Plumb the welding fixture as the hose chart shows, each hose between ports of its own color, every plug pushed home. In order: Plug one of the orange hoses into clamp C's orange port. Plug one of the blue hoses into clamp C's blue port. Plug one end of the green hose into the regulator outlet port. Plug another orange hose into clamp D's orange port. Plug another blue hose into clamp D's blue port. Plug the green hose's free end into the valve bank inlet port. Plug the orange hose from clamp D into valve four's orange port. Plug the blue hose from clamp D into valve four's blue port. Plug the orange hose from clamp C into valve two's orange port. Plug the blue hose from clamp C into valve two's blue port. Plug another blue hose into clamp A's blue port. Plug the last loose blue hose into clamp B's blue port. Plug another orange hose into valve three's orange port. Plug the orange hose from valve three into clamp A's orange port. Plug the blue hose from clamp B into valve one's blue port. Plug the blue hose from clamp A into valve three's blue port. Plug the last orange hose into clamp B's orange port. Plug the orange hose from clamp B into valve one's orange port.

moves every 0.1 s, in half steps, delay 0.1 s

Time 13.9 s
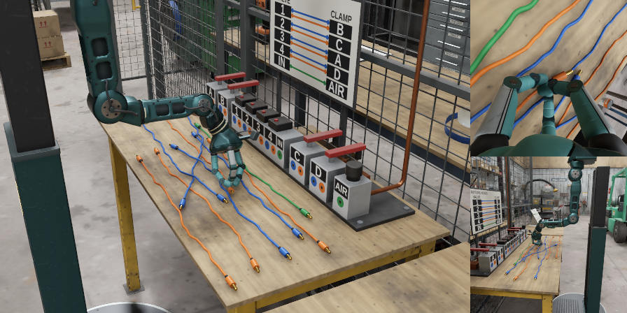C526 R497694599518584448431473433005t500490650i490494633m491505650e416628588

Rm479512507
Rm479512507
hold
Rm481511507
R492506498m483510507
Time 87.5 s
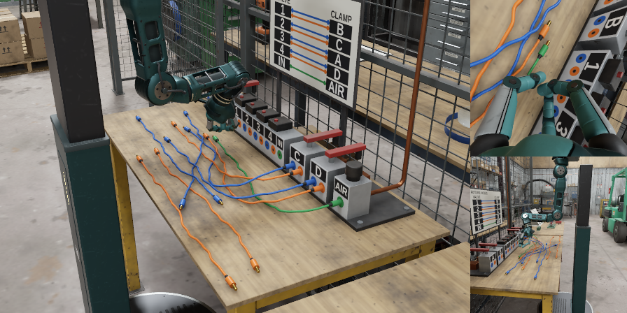C526 R488680669503579561581462545010t500486653i490494633m488507652e447621604

R493526510497482503500
R496518507498490501500
R496512505500494500500
hold
hold
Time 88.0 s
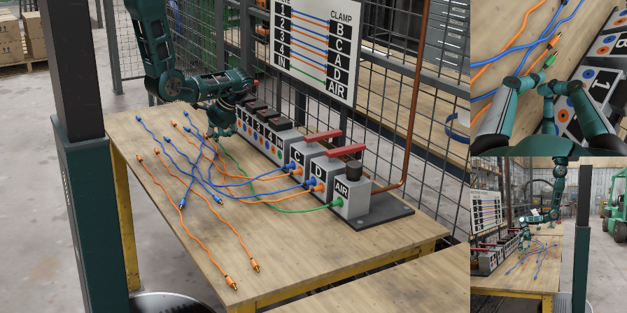C526 R486686672493580560574464557010t500486653i490494633m488507652e452621608

hold
hold
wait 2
R495504509496502501500
R492510519494504500500
R491518522494504500500
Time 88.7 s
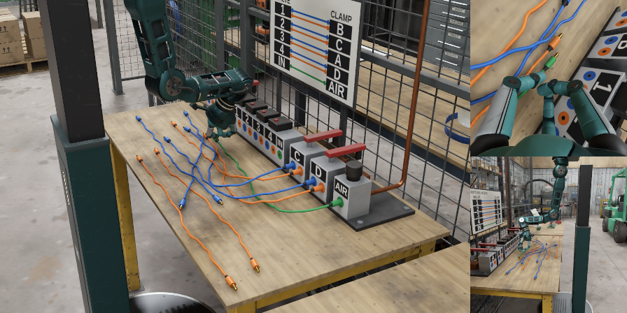C526 R486687673493581559574465557010t500486653i490494633m488507652e453621608

R491524522492504500500
R492528519
R495530511496502499500
R498522506
R499514502
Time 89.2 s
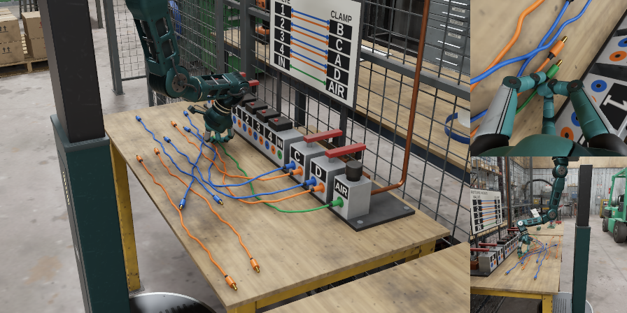C526 R484694678495584554576468557009t500487652i490494633m488507652e455620612

hold
Rt500496502m500500501
Rt500494502
Rt500492503
Rt500491504m500500502
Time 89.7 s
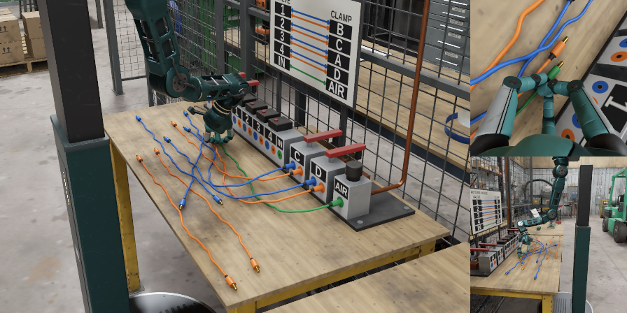C526 R484694678495584555576468557008t500488651i490494633m488507652e455620613

Rt500490505
Rt500511498m516491489
Rt500517493m518489487
Rm516490488
Rt500512494m515491490
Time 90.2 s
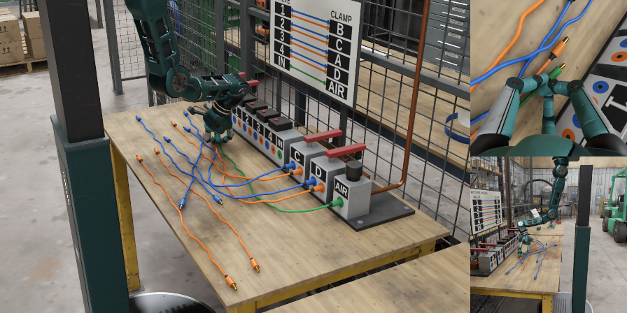C526 R483694678495584555576468557004t500491652i490494633m491505652e455620613

hold
Rt500511495
hold
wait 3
R504488495500506500500
R507468490500512500500
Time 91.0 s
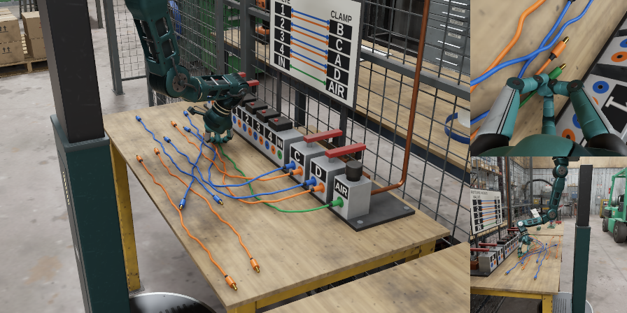C526 R483694678495584555576468557004t500491652i490494633m490506652e455620613

R510452480500520500500
R513446468500528500500t500512494
R516446461502534501500t500513494
R519450458502536501500
R521458456501536502500t500514494
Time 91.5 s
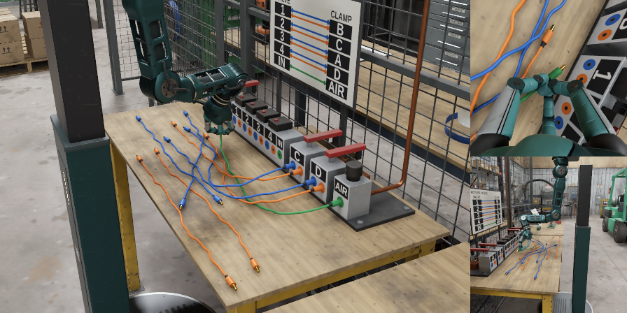C526 R487683671506584555586468540004t500491652i490494633m490506652e448621605

R524464455501536502500
R527472452500538500500
R528480448500538500500
R529488444502536501500
R532492441501536502500
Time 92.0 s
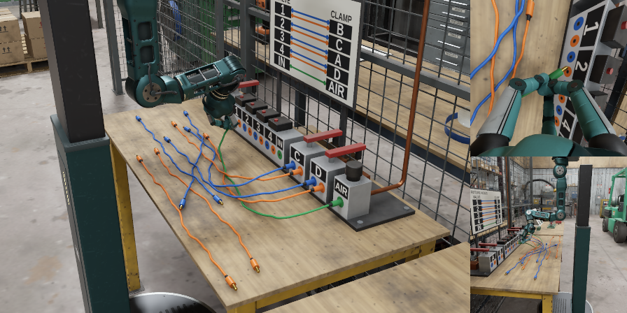C526 R494673658523583550595469508004t500492653i490494634m490506652e440621599

R533494437499538502500
R535498435499538502500
R535502435499536502500
R537504436499536502500
R538510434500538500500
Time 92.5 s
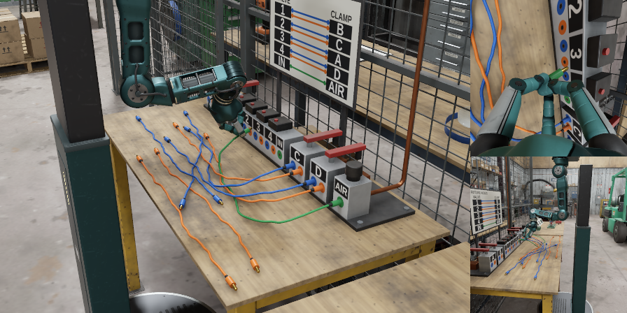C526 R504672641537584541592471475004t500492653i490494634m490506652e434621599

R538516434500536500500
R536528442499534502500
R535536452501530502500
R531538463500522500500
R526534476500516500500
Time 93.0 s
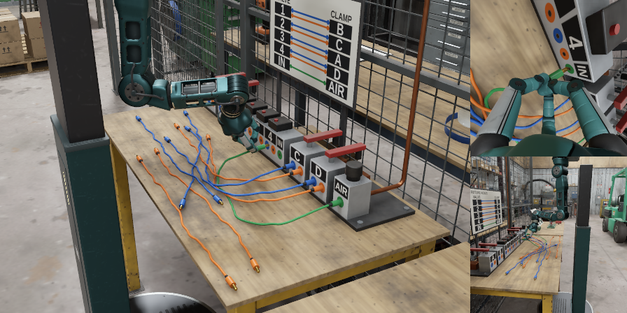C526 R514678624546584528580474447004t500492653i490494634m490506652e435621601

R515524490500510500500
R509512498
R504504501
R502500501
hold
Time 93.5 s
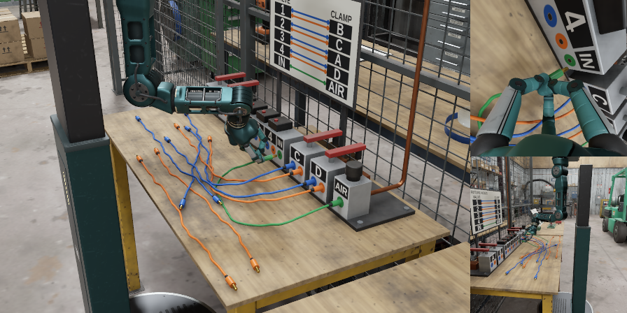C526 R518684621549584525576473440004t500492653i490494634m490506652e438621601

hold
hold
hold
hold
hold
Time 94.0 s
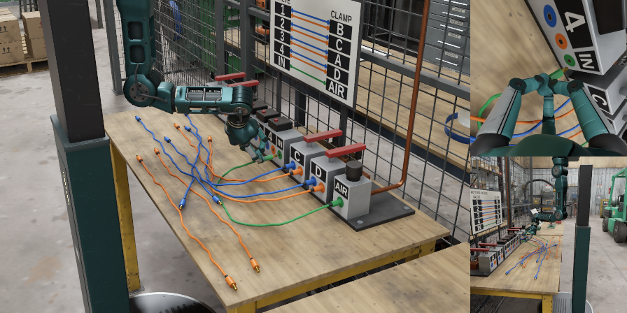C526 R518684621549584524576473441004t500492653i490494634m490506652e438621601

hold
R500500500498496501500
R502498501496492505500
R504498501495490509500
R504498501495486511500
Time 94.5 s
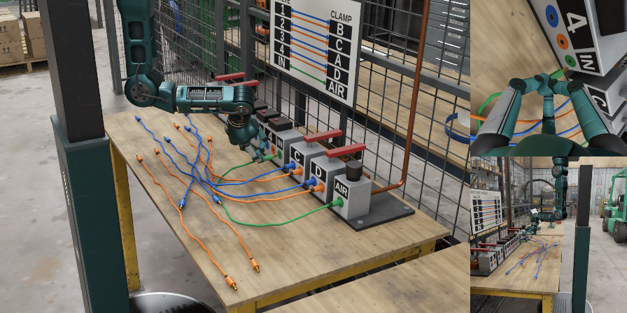C526 R518683621547585525578474443004t500492653i490494634m490506652e440621601

R502498501495486511500
R502498501496490507500
R502500501496494505500
R502500501497496503500
hold
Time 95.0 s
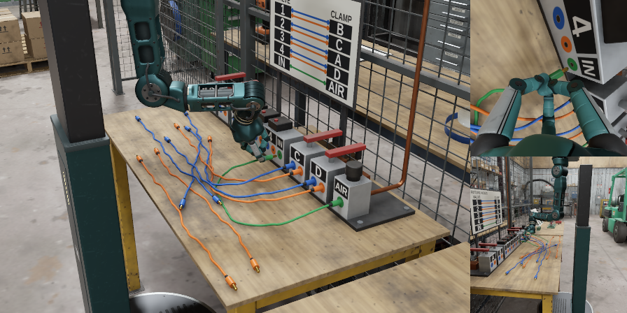C526 R519683622538589525585478452004t500492653i490494634m490506652e446621601

hold
hold
hold
hold
R504500501502498499500
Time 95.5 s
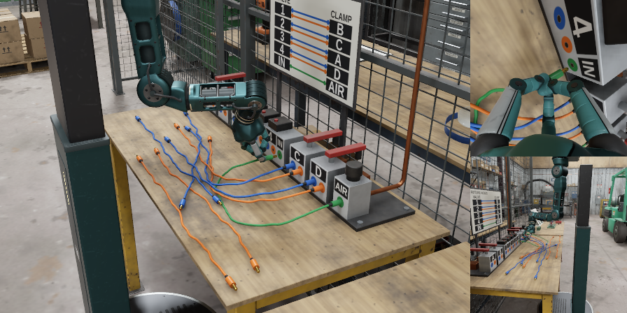C526 R519683622537590525585478453004t500492653i490494634m490506652e447621601

R507500504502496499500
R509500505
R511500505
R511500505
R511500505
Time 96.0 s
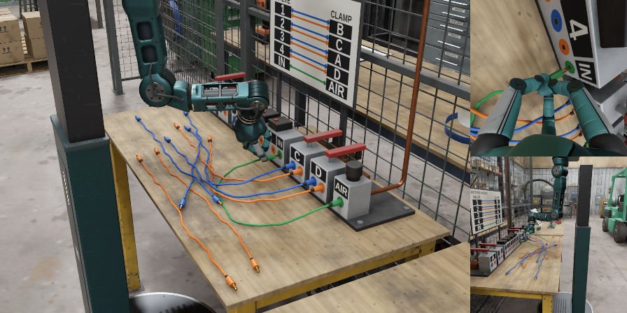C526 R521683623537589526586478454004t500492653i490494634m490506652e449621601

R509500505
hold
R506498502
hold
hold
